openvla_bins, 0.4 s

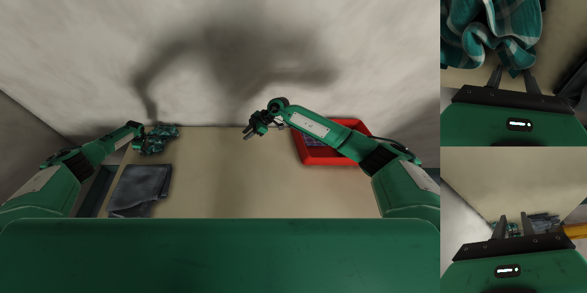R 128 -60 752, -52 50 70, 0 82 -58, 32. L -497 21 963, -20 57 80, 1 81 -58, 48. Base. Head 0 54. Camera 816, 0 -58 -82

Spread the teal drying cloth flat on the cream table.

128 128 128 128 128 128 75 129 132 131 128 128 128 111 128 128 128 128 128
